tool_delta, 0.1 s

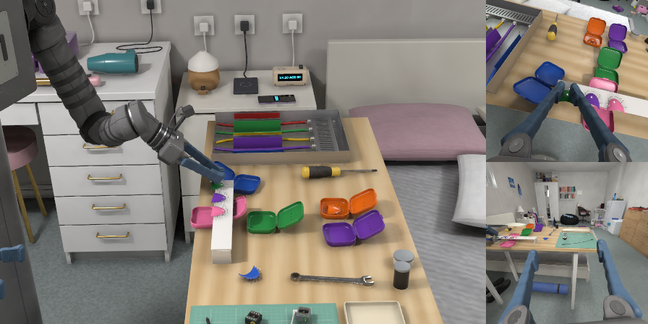R -438 748 1009, 100 7 5, 6 -17 -98, 124. L -86 843 1514, 76 64 6, 8 0 -100, 10. Camera 1695, -1 47 88, 100 3 0

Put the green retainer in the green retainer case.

L498500496500501500537
